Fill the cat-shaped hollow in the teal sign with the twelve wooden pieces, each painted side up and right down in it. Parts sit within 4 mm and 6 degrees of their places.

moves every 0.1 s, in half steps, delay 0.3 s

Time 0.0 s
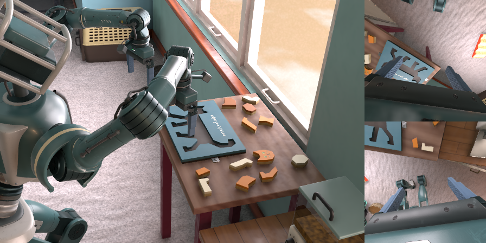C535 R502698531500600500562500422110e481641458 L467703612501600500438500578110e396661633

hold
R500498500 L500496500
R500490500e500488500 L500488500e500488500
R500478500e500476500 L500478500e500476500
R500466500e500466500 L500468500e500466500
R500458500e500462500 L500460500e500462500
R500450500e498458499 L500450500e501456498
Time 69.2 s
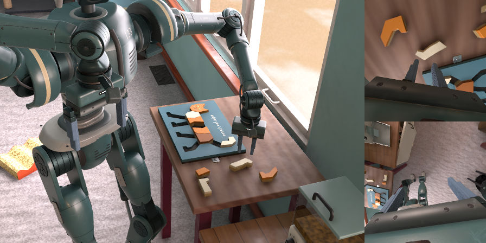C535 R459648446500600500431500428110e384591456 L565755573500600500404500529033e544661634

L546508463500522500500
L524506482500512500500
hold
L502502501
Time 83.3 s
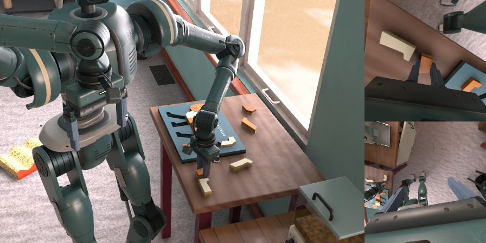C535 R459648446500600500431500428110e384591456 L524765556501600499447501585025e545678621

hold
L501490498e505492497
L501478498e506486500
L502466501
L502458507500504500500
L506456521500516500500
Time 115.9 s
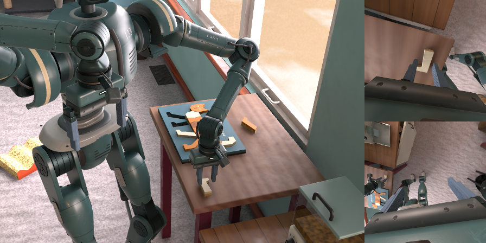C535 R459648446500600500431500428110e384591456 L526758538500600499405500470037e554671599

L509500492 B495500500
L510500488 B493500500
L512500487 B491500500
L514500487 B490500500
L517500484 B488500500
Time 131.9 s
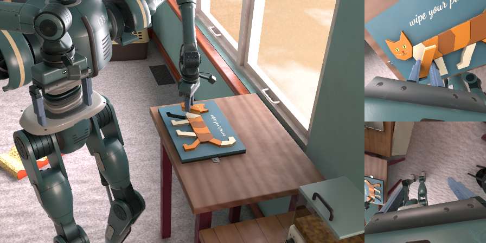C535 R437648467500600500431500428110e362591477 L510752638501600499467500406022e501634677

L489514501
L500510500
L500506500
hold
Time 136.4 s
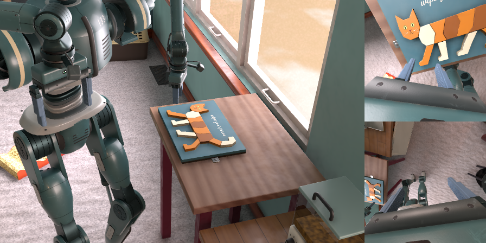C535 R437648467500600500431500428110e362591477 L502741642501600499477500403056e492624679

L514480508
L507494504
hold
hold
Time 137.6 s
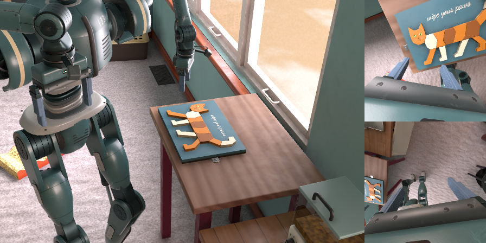C535 R437648467500600500431500428110e362591477 L508730646501600499477500403079e487609675

done
